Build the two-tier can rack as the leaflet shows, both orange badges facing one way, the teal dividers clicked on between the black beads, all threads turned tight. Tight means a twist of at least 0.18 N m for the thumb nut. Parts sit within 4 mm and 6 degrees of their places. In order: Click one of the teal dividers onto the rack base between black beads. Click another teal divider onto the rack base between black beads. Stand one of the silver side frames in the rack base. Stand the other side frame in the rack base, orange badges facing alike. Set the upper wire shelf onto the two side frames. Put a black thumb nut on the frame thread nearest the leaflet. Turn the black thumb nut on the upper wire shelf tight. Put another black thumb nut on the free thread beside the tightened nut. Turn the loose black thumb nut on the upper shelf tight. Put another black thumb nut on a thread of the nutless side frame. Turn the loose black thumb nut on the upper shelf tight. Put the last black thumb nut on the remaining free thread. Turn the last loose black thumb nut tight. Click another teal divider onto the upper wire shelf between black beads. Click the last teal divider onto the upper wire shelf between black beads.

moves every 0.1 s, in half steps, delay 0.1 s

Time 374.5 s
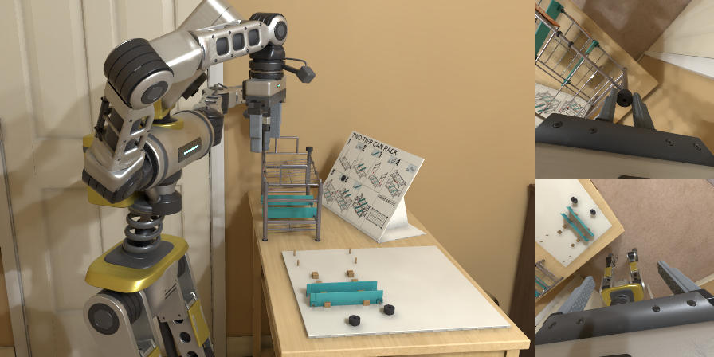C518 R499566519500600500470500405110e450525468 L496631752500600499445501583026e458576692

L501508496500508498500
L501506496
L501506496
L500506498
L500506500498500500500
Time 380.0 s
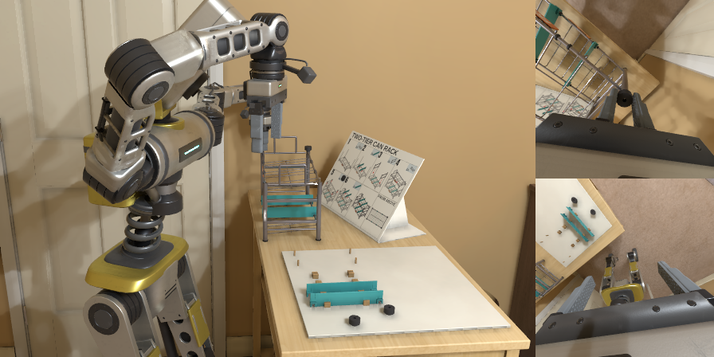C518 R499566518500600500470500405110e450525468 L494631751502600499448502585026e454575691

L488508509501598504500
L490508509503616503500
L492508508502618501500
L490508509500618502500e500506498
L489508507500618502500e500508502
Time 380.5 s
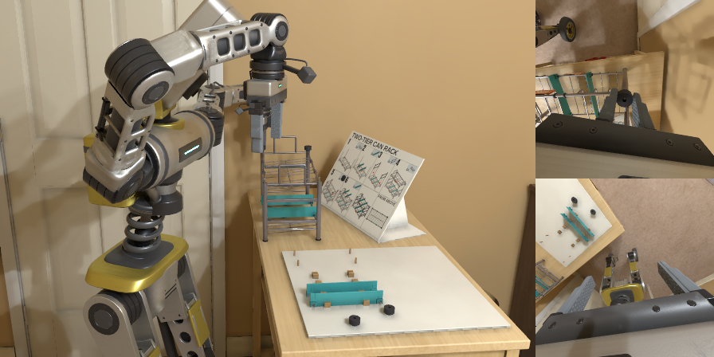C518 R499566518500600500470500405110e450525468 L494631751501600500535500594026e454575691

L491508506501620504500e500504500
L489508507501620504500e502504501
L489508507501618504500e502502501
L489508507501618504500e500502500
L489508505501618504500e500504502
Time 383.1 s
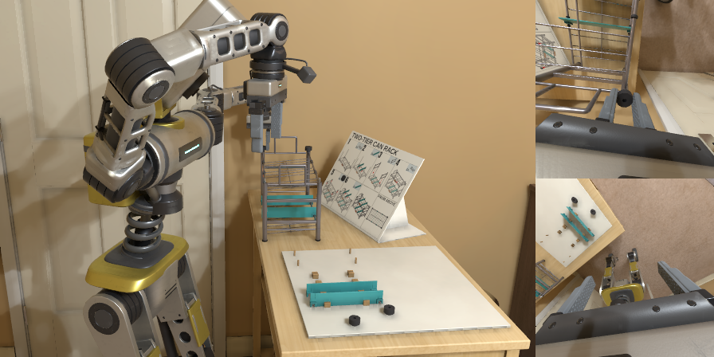C518 R499566519500600500470500405110e450525468 L495631751502600499400502508026e453577691

L493502504
L500502502500500500500
hold
hold
hold
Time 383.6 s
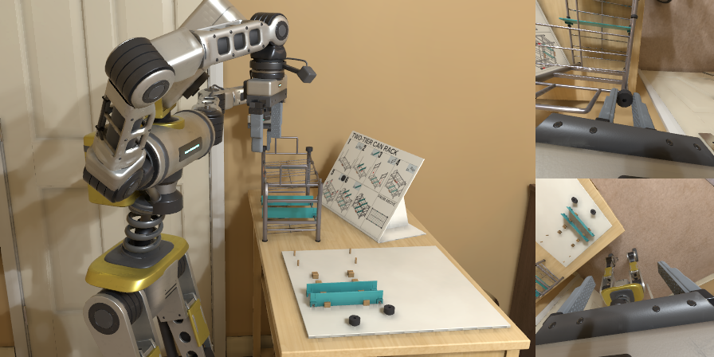C518 R499566519500600500470500405110e450525468 L496631751501600499400501508026e454577691

L494500501
L492502502500498498511
L485506506500496500500
L484508508502478501500
L489504507500434502500
L491504504500398502500
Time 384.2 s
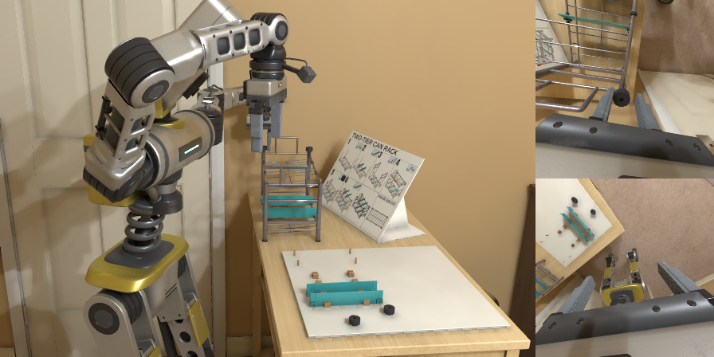C518 R499566519500600500470500405110e450525468 L494632751501600500400501501037e453577691

L492502502500386502500e494504500
L494500501500384500500
L496500501500382500500
L498500500500384500500
L500500500500386500500
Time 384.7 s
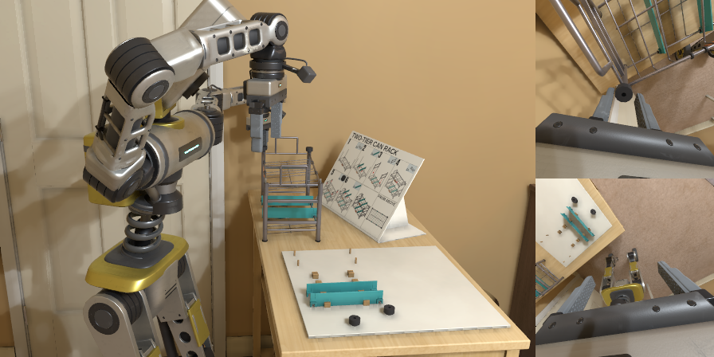C518 R499566519500600500470500405110e450525468 L493632752501600501447501415037e452577691

L500500500500386500500e502500501
L500500500500384500500
L500500500500384500500
L500500502500384500500e504502501
L499500504500384500500
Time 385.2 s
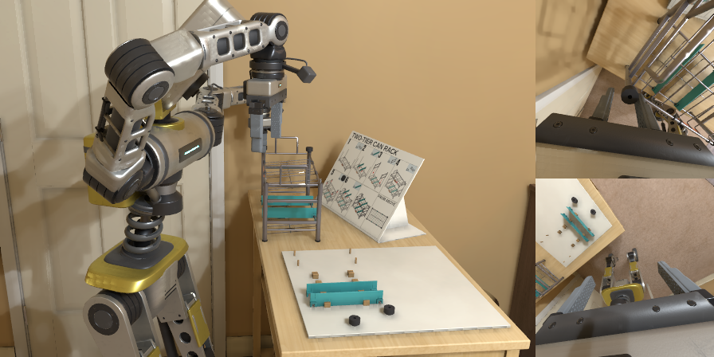C518 R499566519500600500470500405110e450525468 L493632751500600501550501413037e453576691

L497500505500384500500
L495502505502384501500
L493502506502382501500
L491500506500384502500e502502500
L491500504500384502500e502502501
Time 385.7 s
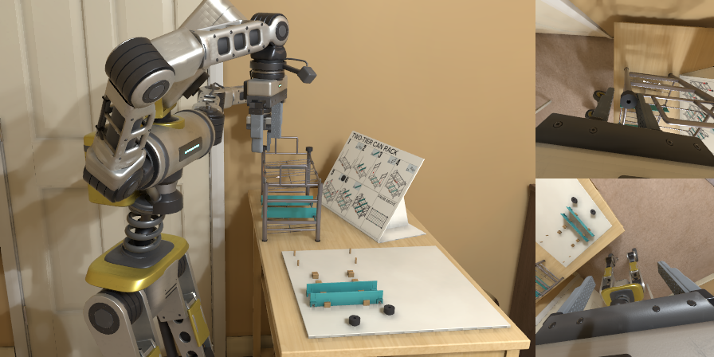C518 R499566519500600500470500405110e450524468 L494632751500600500600500504037e454575691

L496500501500386500500e500498500
L498500500500386500500
L500500500500384500500
L502500500500384500500e500502502
L502500500500384500500
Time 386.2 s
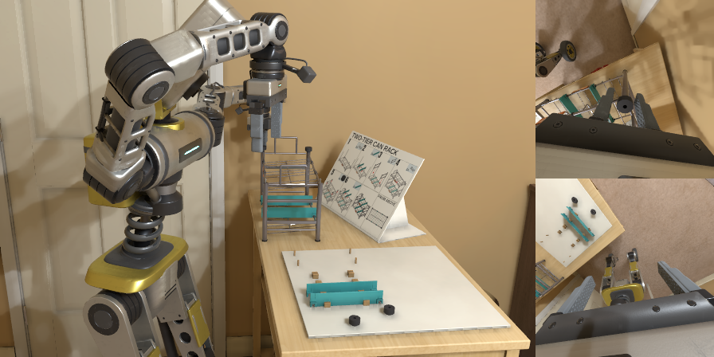C518 R499566519500600500470500405110e450525468 L493632752500600500543500590037e454574691

L502502500498384500500
L500502500498402500500
L500500500500448500500
hold
L500498500500498500500
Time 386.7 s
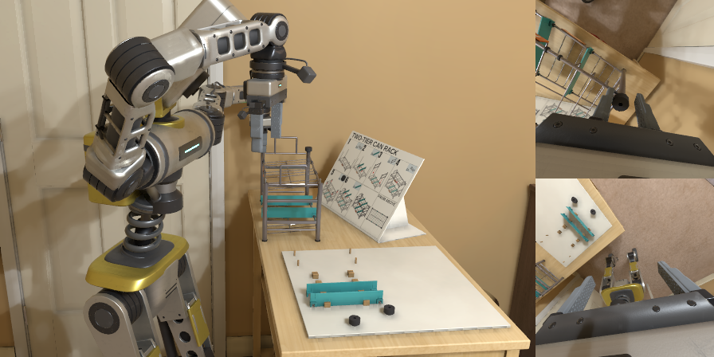C518 R499566519500600500470500405110e450524468 L493632752500600499457501590037e454574691

hold
L500500500
L500500500500502500463
L500500500500504500500
L497500503500520500500
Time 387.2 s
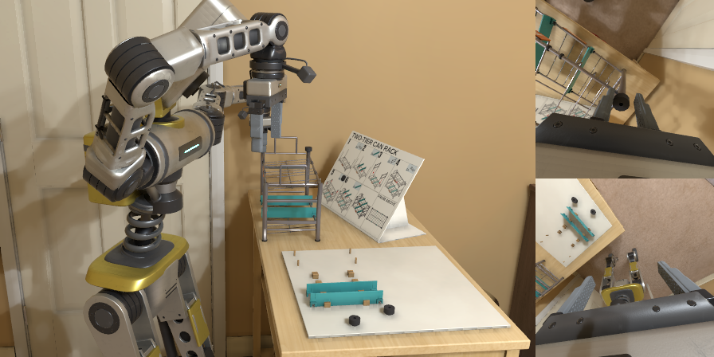C518 R499566519500600500470500405110e450524468 L493632751500600499457501590026e454574691

L499500502500562500500e500508498
L498500500502600500500
L498500499500614500500
L499500496500618500500
L501500496500620500500
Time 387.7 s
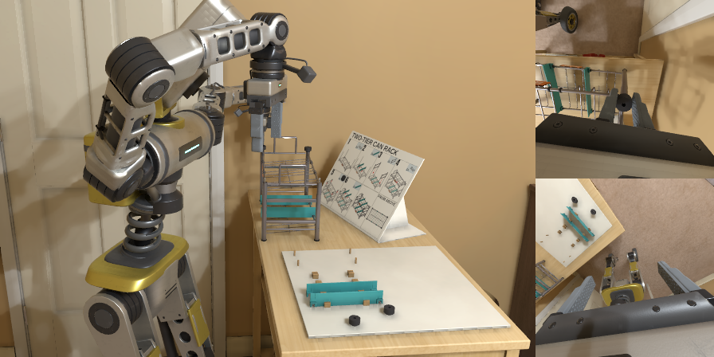C518 R499566519500600500470500405110e450525468 L493632752500600499519501598025e454575691

L503500495500620500500e496506499
L503500495500620500500
L503500495498620500500
L503500495498620500500
L502500493500618500500e494504501
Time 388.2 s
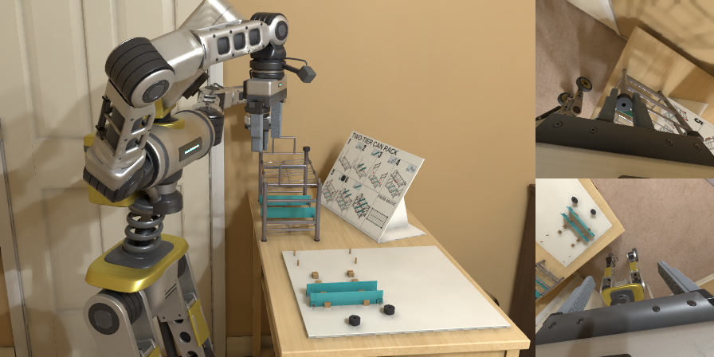C518 R499566519500600500470500405110e450525468 L493632753500600500597500526025e454575691

L500500494500618500500
L501500496500620502500
L500500498500620502500
L498502499500618502500e499510502
L496502501500618502500
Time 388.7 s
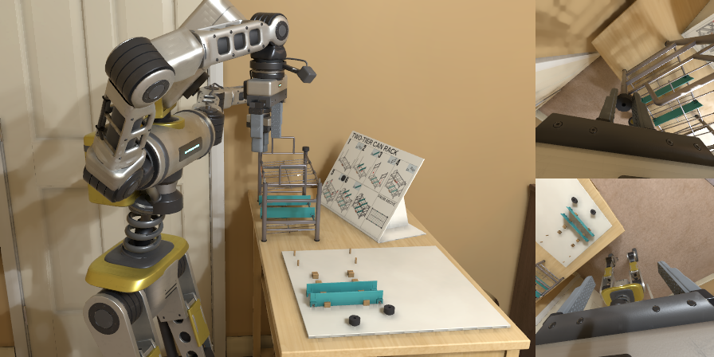C518 R499566519500600500470500405110e450525468 L494632752500600501565500424025e453575691

L494502501500618502500
L493502504500618500500
L493502506502618500500
L495502505502618500500e498502500
L497502505502618500500
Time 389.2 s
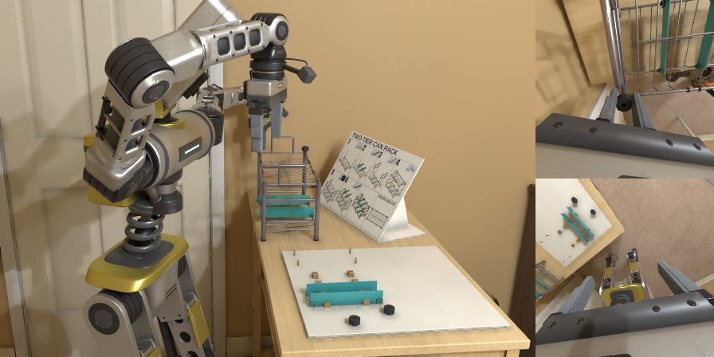C518 R499566519500600500470500405110e450525468 L493632751501600500462500408025e453576691

L498502507502620500500
L500502506502620500500e502506501
L501500504502618500500
L502500501502600500500
L502500501500556500500
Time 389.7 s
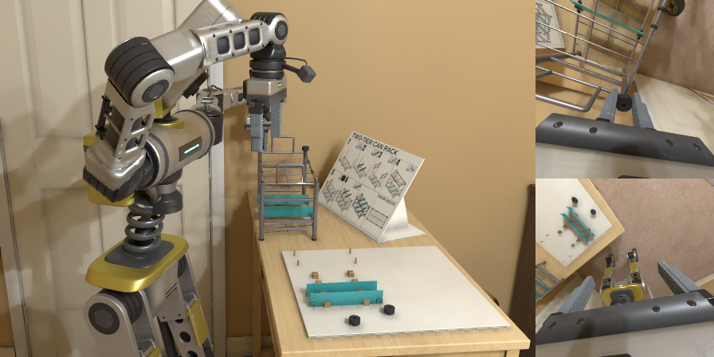C518 R499566519500600500470500405110e450524468 L492632752500600500400500493025e453577691

hold
hold
L500500500500500500500
hold
hold
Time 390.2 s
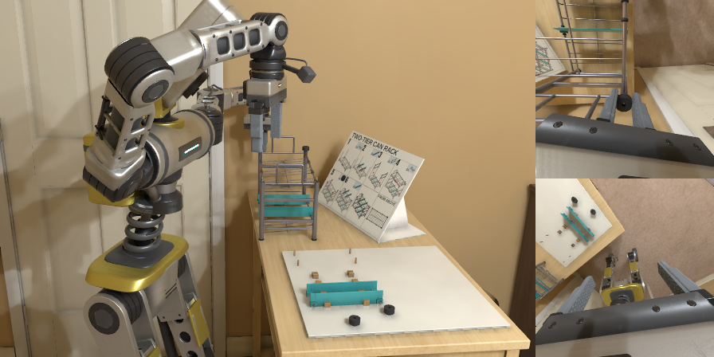C518 R499566519500600500470500405110e450524468 L492632752500600499402500518024e453577691

hold
L502500500500500500512
L504500501500498500500
L506500500501488498500
L504500499502448500500
L500500500500408500500
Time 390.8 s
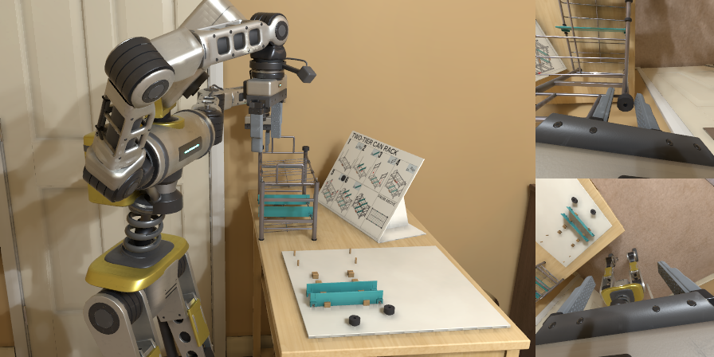C518 R499566519500600500470500405110e450524468 L493632752501600500401501514036e453577691

L500502500500390500500
L500502500500386500500e498504500
L498500500500384500500
L500498500500384500500
L500500500500384500500
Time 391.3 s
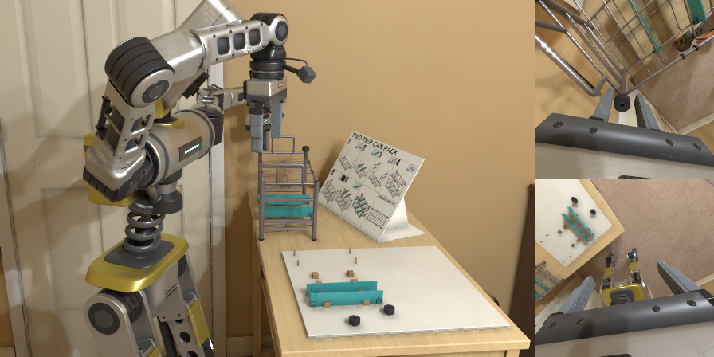C518 R499566519500600500470500405110e450525468 L493633752500600500433501425036e453576691

L500500500500386500500e500504500
L496500501500386500500
L498500499500384500500
L498500499500384500500
L500500498500384500500
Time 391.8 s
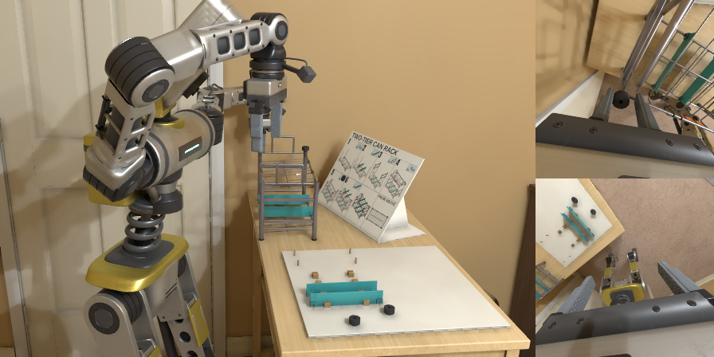C518 R499566519500600500470500405110e450524468 L493632752500600501535501406036e453576691

L500500500500384500500e502500500
L502500500500384500500
L502500500500384500500
L500500500500386500500
L500500500500386500500e500502498
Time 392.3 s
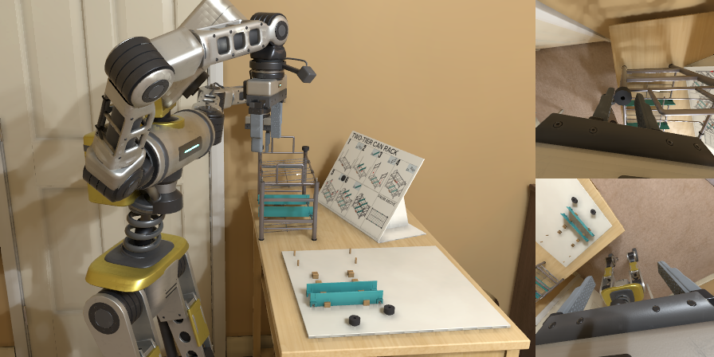C518 R499566519500600500470500405110e450524468 L493633752499600500599501488036e454575691

L500500500500386500500
L500500500500386500500
L500500500500384500500
L500500500500384500500e500500500
L498500500500384500500
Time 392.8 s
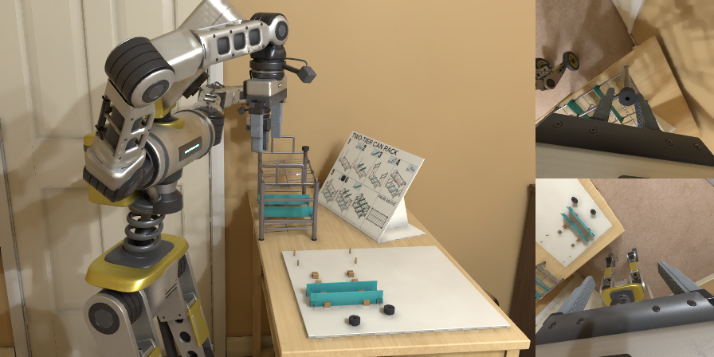C518 R499566519500600500470500405110e450524468 L493633752500600500557501582036e454574691

L500500500500384500500
L498500499498392500500
L497498497498434500500e498506500
L497498497498476500500
L500500498500496500500
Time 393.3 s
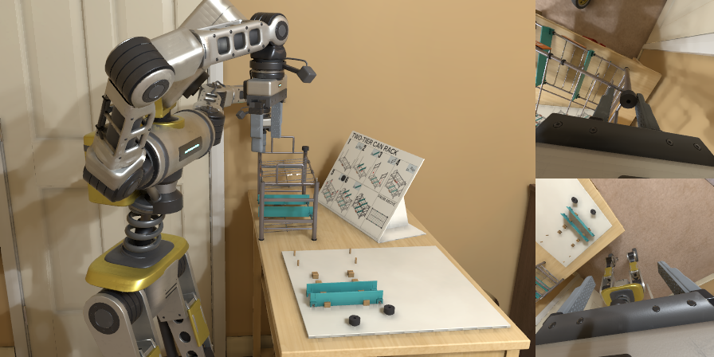C518 R499566519500600500470500405110e450524468 L493632752500600499468501595037e454574691

hold
hold
L501500498498504500464
L501500498498512500500
L501500498500550500500
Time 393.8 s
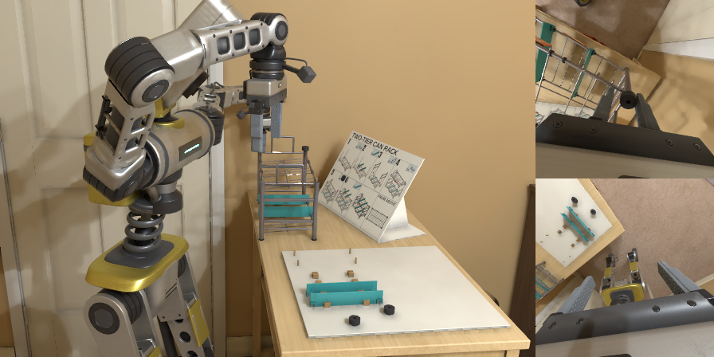C518 R499566519500600500470500405110e450524468 L493632752500600499467501594035e454574691

L503500497500592500500
L503500497500612500500
L504500499500618500500
L504500499500620500500
L504500499500614500500e500508502
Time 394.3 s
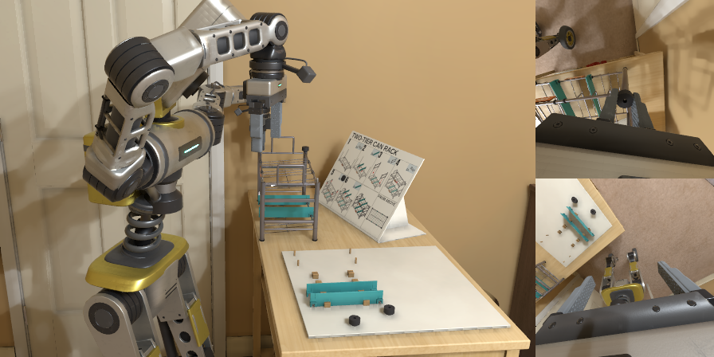C518 R499566519500600500470500405110e450524468 L492633752499600499543501590024e454574691

L502500500500586500500
L504500499500558500500
L504500499500544500500
L504500499500540500500
L504500499500540500500
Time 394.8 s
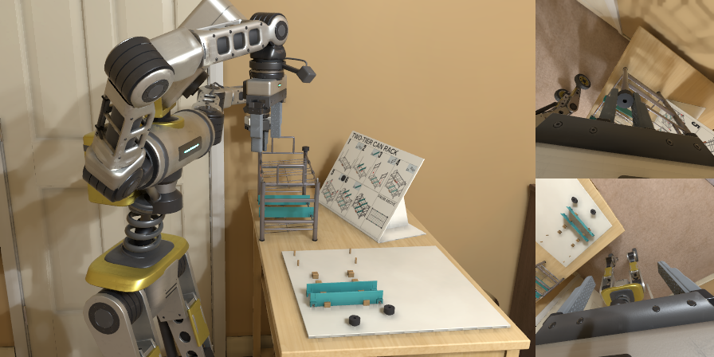C518 R499566519500600500470500405110e450524468 L492633752499600500592501539024e454575691

L504500499500546500500
L504500501500572500500
L504500501500602500500
L504500501500616500500e500506500
L504500499500618500500
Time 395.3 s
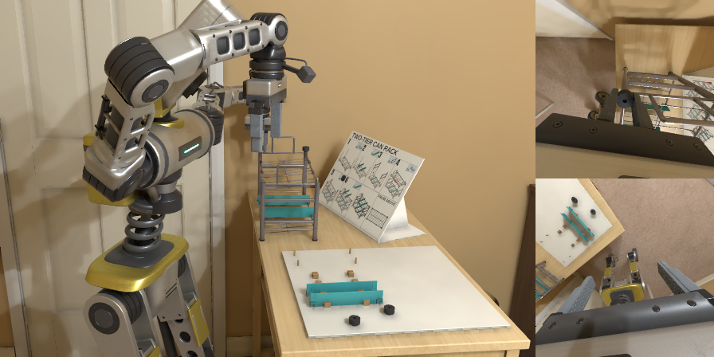C518 R499566519500600500470500405110e450524468 L492633752499600500598501479024e454575691

L504500499500620500500
L504500499500614500500
L504500499500586500500e498508499
L506500499500558500500
L506500499500544500500
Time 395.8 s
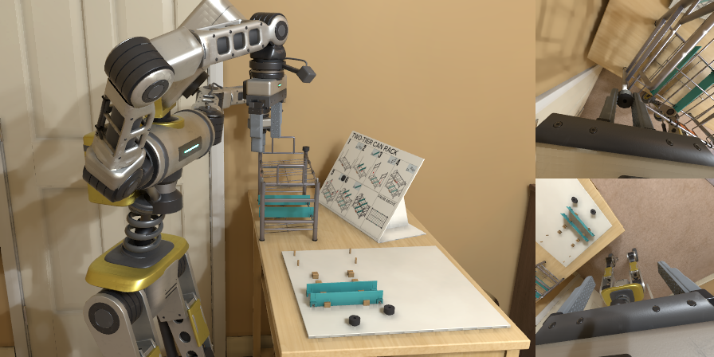C518 R499566519500600500470500405110e450525468 L492633752500600501536501407024e453576691

L505500497500540500500
L503500497500540500500
L503500497500546500500
L505500497500572500500
L505500497500602500500
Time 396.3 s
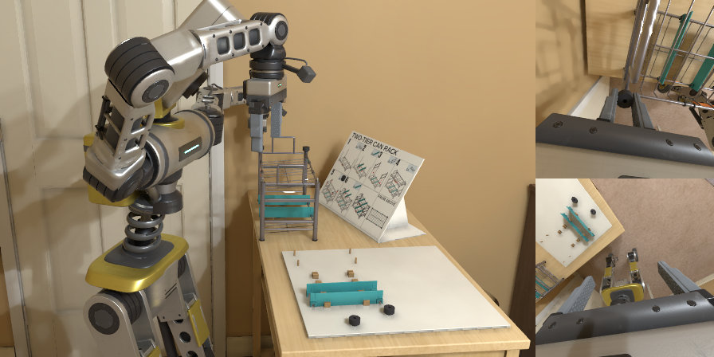C518 R499566519500600500470500405110e450525468 L492633752500600501496501400024e453576691

L505500497500616500500e500506500
L505500495500614500500
L505500495500588500500
L505500495500558500500
L503500495500544500500
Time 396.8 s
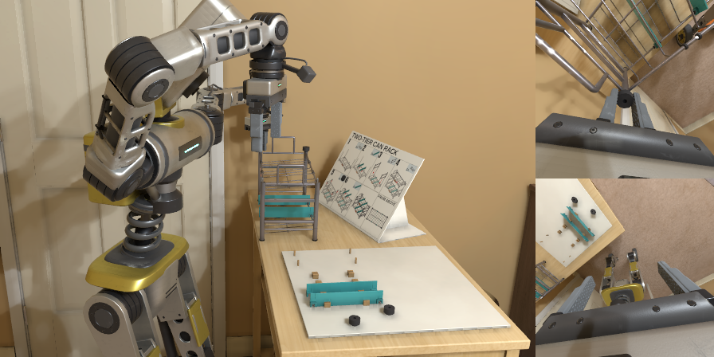C518 R499566519500600500470500405110e450524468 L492633752501600500418501443024e453576691

L503500495500540500500
L503500495500540500500
L503500495500546500500
L503500495500572500500e500508502
L503500495500594500500
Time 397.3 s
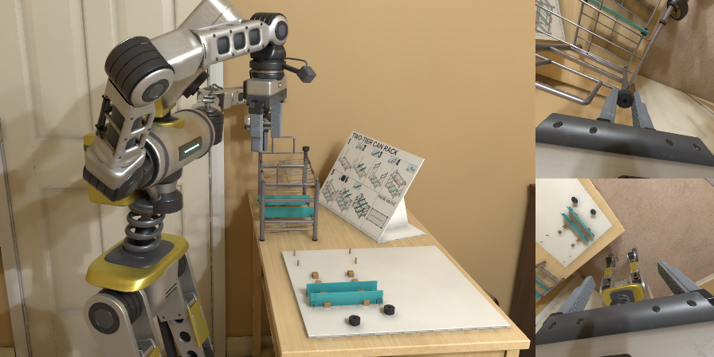C518 R499566519500600500470500405110e450524468 L493633752501600500402501479024e453576691

L503500495500568500500
hold
L503500495
hold
L500498498
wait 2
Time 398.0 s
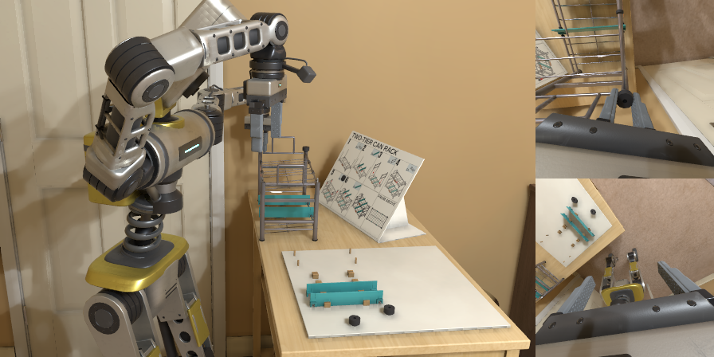C518 R499566519500600500470500405110e450524468 L493633752501600500403501524024e454577691

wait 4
L500500500
L500500500500500500512
L500500498
L501500496500498500500
L501500498500466500500
L502500500500420500500
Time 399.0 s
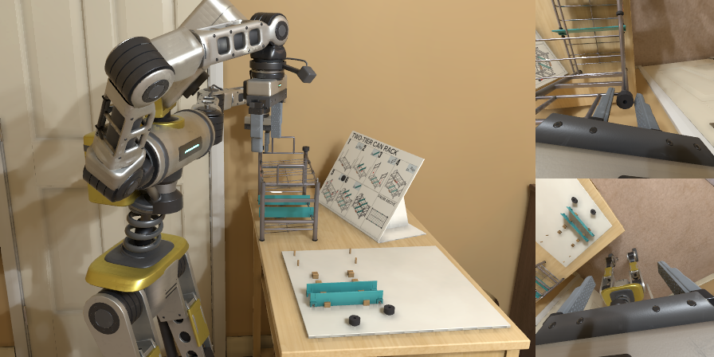C518 R499566519500600500470500405110e450524468 L493633752501600500403501524036e453577691

L500500500500394500500
L500500500500386500500e498504500
L500500500500384500500
L500500500500384500500
L498500500500386500500
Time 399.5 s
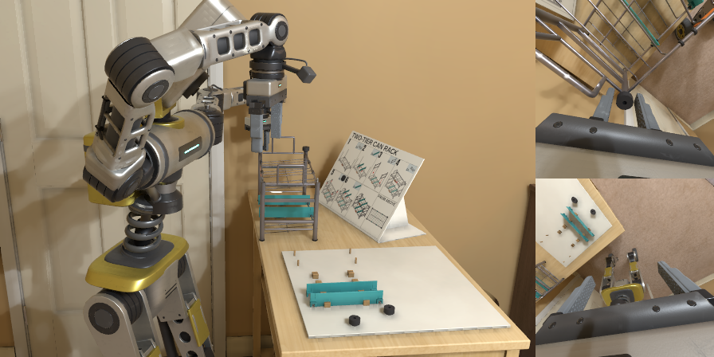C518 R499566519500600500470500405110e450525468 L493633752501600500423501436036e453577691

L500500500500386500500
L500500500500386500500e500500500
L500500500500386500500
L500500500500384500500
L500500500500384500500
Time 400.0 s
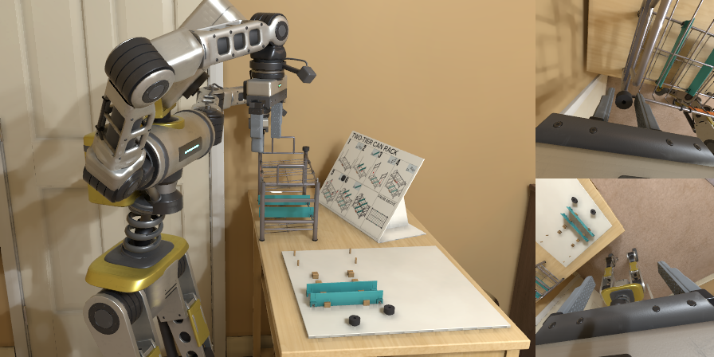C518 R499566519500600500470500405110e450525468 L493633752500600500520500402036e453576691

L500500500500384500500e502502501
L500500500500384500500
L502500500500384500500
L500500500500386502500
L500500500500386502500e501500498
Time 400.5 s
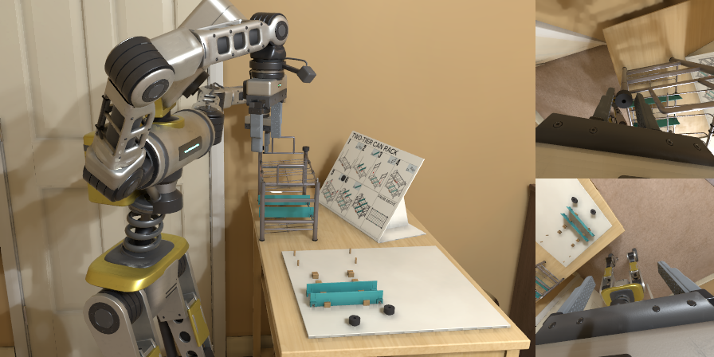C518 R499566519500600500470500405110e450524468 L493633752500600500596500473036e454575691

L500500500500384500500
L500500500500384500500
L500500500500386500500e502500501
L500500500500386500500
L500500500500386500500
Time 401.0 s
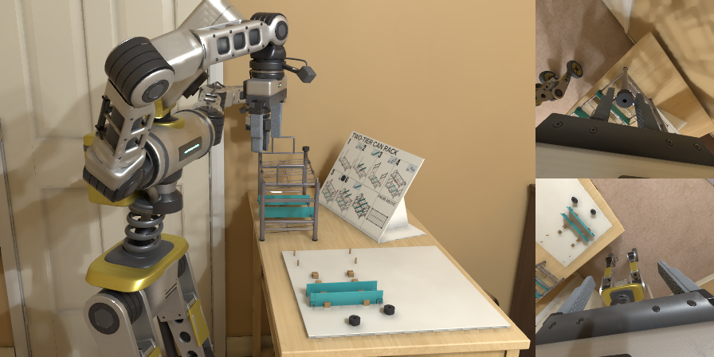C518 R499566519500600500470500405110e450524468 L493633752499600499569501572036e455574691

L498500500500384500500
L500500500500384500500e498500499
L500500500500414500500
L500500500500462500500
hold
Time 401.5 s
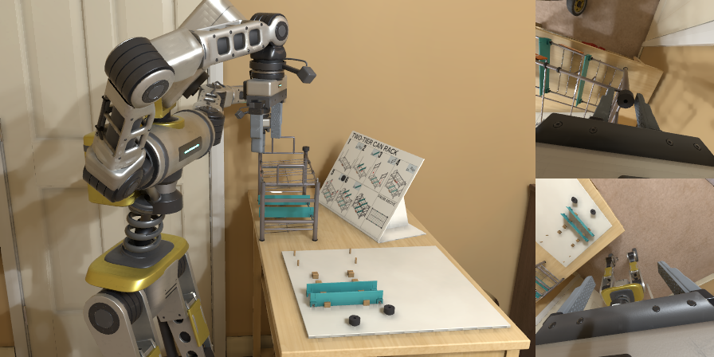C518 R499566519500600500470500405110e450525468 L493633752500600499477501597036e454574691

hold
L500500498500502500464
L500500500500512500500
L501500498500550500500
L502500500500590500500
